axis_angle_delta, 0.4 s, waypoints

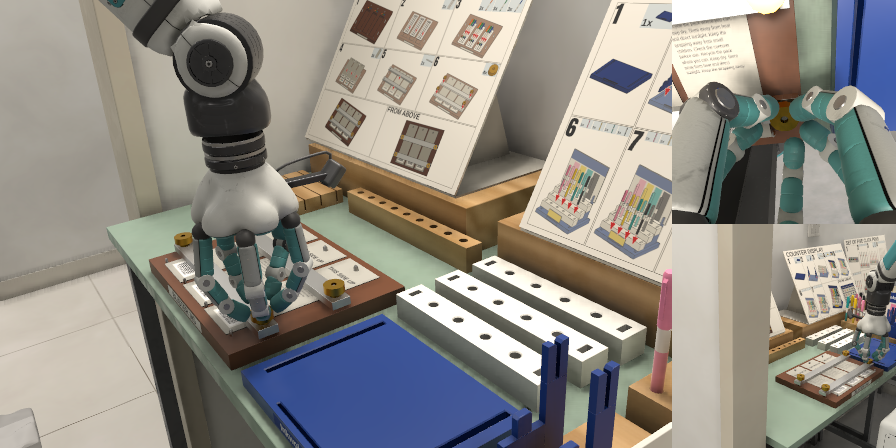R 422 -251 60, 1 -1 -100, -88 -48 0, 27, tips 0 -20 145, 19 -5 145, 14 15 145, -5 23 146, -23 -11 147. Base. Camera 205 -822 392, 45 81 -39, 85 -52 -9

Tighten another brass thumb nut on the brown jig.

position: 0.0 3.0 2.0; rotation: 0.01 0.00 1.00 46.1; gripper: 3.1; thumb: 0.0 -0.3 0.1; index: 0.3 -0.1 0.1; middle: 0.0 0.3 0.1; ring: -0.8 -0.3 0.1; little: 0.0 0.3 0.0
base: 0.0 0.0 0.0
